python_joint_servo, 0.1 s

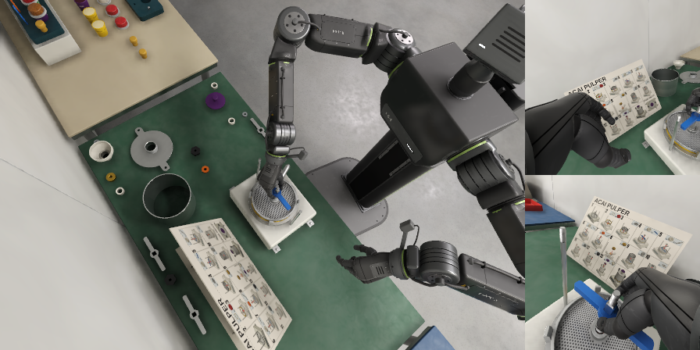R joints 99 35 -118 104 72 -25 64, 515 -15 940, -19 36 -91, 89 45 -1, 14, tips 14 21 104, 13 58 106, 6 37 55, -9 35 49, -18 34 44. L joints 125 82 -114 129 84 -54 63, 459 239 1103, 3 -45 -89, -100 -6 0, 26, tips 13 -13 105, 13 -66 105, 5 -37 62, -8 -34 55, -18 -33 50. Torso joints 732. Base. Camera 738 203 1844, -21 -30 -93, -91 42 7
right.servo_j([1.722, 0.613, -2.066, 1.822, 1.253, -0.435, 1.109])
right.gripper.move(0.014)
right.move_thumb(0.014, 0.021, 0.104)
right.move_index(0.013, 0.058, 0.106)
right.move_middle(0.006, 0.037, 0.055)
right.move_ring(-0.009, 0.035, 0.049)
right.move_little(-0.018, 0.034, 0.044)
left.servo_j([2.186, 1.437, -1.990, 2.244, 1.475, -0.935, 1.095])
left.gripper.move(0.026)
left.move_thumb(0.013, -0.013, 0.105)
left.move_index(0.013, -0.066, 0.105)
left.move_middle(0.005, -0.037, 0.062)
left.move_ring(-0.008, -0.034, 0.055)
left.move_little(-0.018, -0.033, 0.050)
torso.move(0.732)
base.move(0.000, 0.000, 0.000)

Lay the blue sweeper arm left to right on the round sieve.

right.servo_j([1.665, 0.593, -2.087, 1.788, 1.156, -0.396, 1.166])
right.gripper.move(0.000)
right.move_thumb(0.015, 0.027, 0.103)
right.move_index(0.014, 0.052, 0.105)
right.move_middle(0.006, 0.037, 0.054)
right.move_little(-0.018, 0.035, 0.044)
left.servo_j([2.211, 1.436, -2.013, 2.244, 1.478, -0.933, 1.095])
left.move_thumb(0.012, -0.013, 0.105)
left.move_middle(0.006, -0.037, 0.062)
left.move_ring(-0.009, -0.034, 0.055)
torso.move(0.731)
